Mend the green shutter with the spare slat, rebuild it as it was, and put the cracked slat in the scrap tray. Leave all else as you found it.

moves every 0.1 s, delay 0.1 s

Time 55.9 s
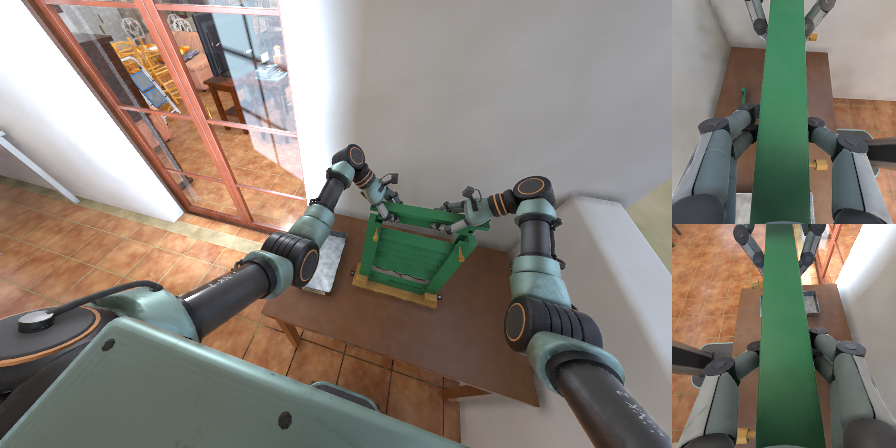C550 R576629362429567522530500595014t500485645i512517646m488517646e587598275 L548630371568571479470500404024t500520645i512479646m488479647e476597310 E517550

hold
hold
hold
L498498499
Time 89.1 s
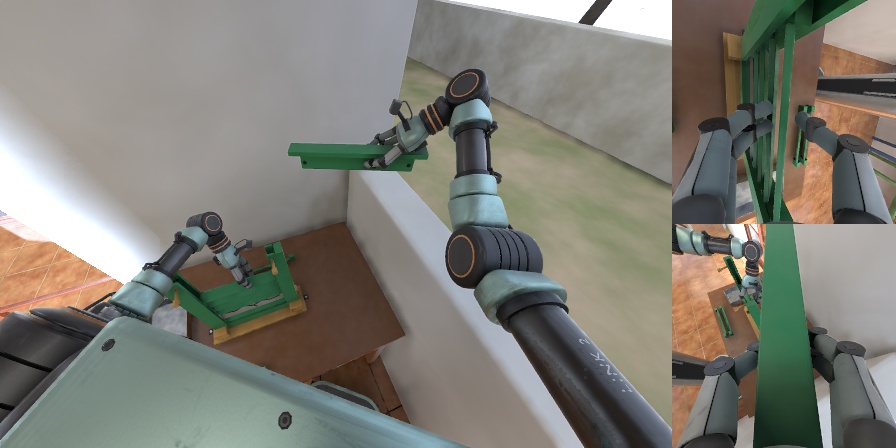C550 R521581373425566507508499600014t500485645i512516646m488516646e559573295 L425675336535588468535457417024t500521646i512480646m488480647e395609276 E517550

Lt500494500i500504500m500505500
Lt500494500i500505500m500505500
Lt500495500m500505500
Lt500494500i500505500m500505500
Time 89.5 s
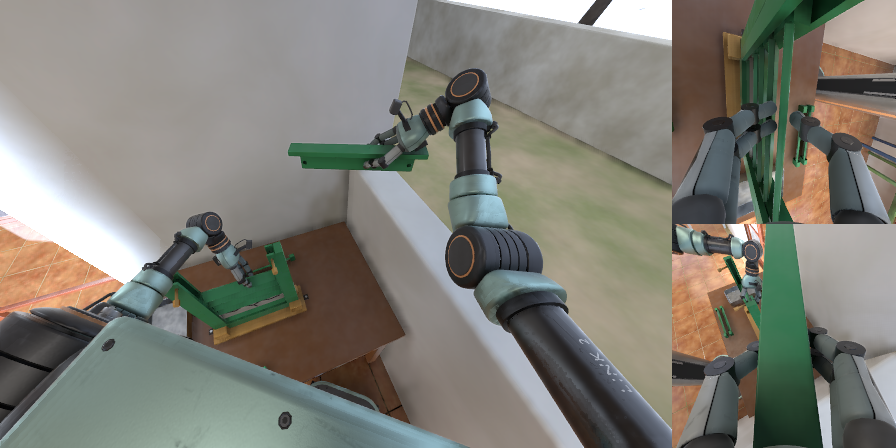C550 R521581373425566507508499600014t500485645i512516646m488516646e559573296 L425675336535588468535457417012t500514646i512485646m488485647e395609277 E517550

Lt500494500i500505500m500505500
Lt500499500i500505500m500501500
Lt500495498i500502499m500504499
Lt500487493i500508496m500510495
Lt500479488i500514493m500516492
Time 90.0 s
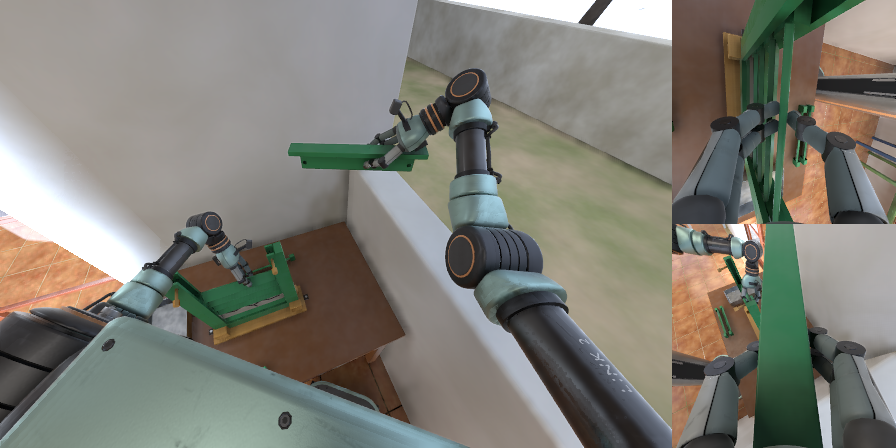C550 R521581373425566507508499600014t500485645i512516646m488516646e559573295 L425675336535588468535457417005t500511647i512489647m488488647e395609277 E517550

Lt500477487i500516492m500518491
L501494499
L501488499
L500478499
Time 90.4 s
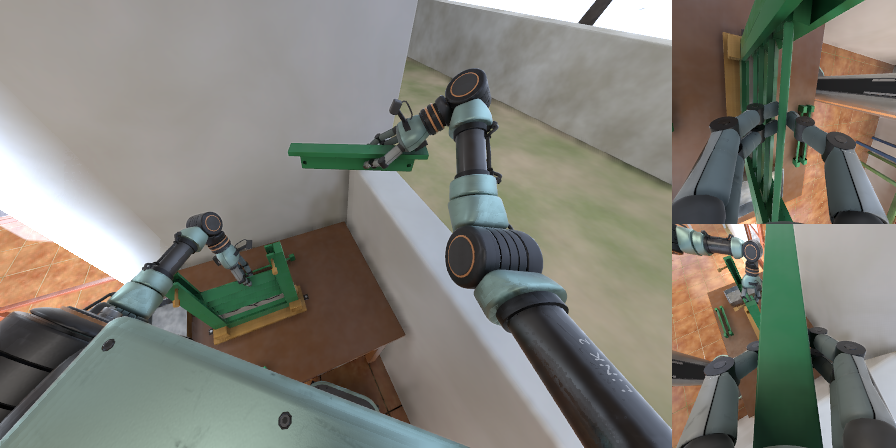C550 R521581373425566507508499600014t500485645i512516646m488516646e559573295 L425674336535588468534457417002t500509645i512490646m488490646e394609276 E517550

L500468499
L500459499
L500452499
L500449499
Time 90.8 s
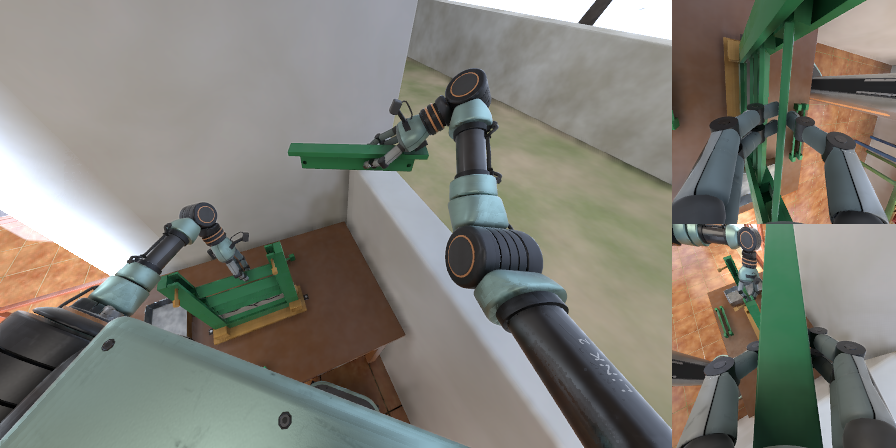C550 R521581373425566507508499600014t500485645i512516646m488516646e559573295 L425663336535588469535457417002t500509645i512490646m488490646e388603277 E517550

L500448499
L500450499
L500452499
L500459499
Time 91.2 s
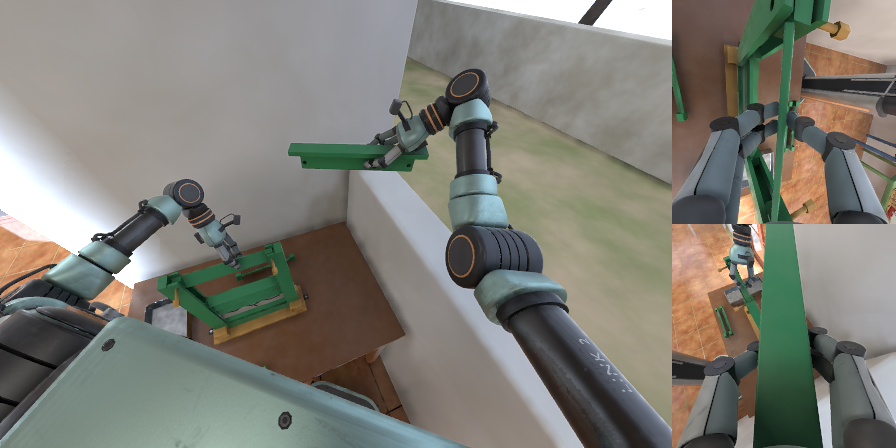C550 R521581373425566507508499600014t500485645i512516646m488516646e559573296 L426642336534588468534457417002t500509645i512490646m488490646e379588279 E517550

L500468499
L500481498
hold
hold
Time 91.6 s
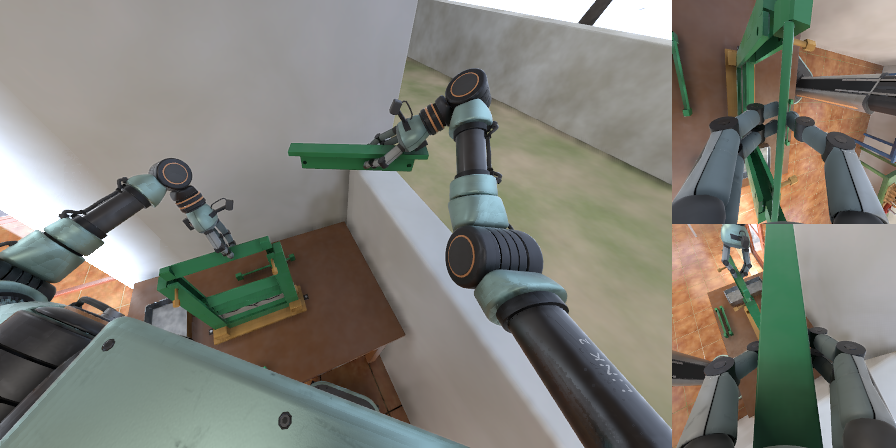C550 R521581373425566507508499600014t500485645i512516646m488516646e559573295 L425630337534588469535457417002t500509645i512490646m488489646e374577281 E517550

hold
L500498497
L501498496
L508496491499501500500
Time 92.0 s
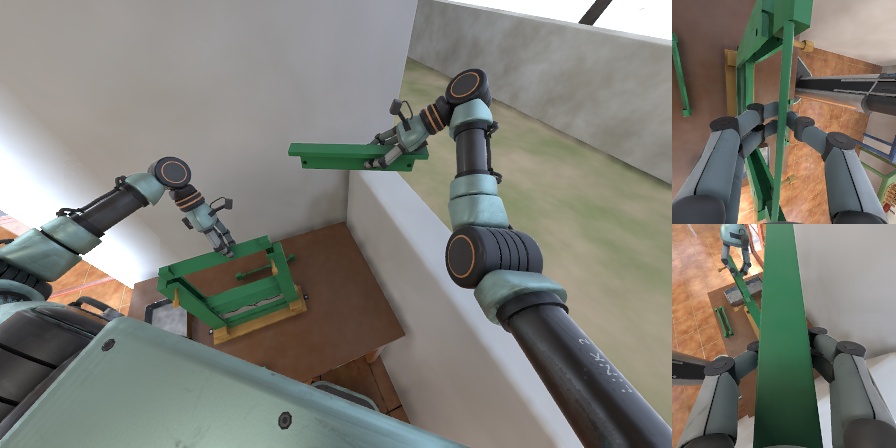C550 R521581373425566507508499600014t500485645i512516646m488516646e559573295 L426630337535588468535457417002t500509645i512490646m488489646e374576281 E517550

L517494483498501501500
L528494473498501501500
L536495464497501501500
L538502459496501500500
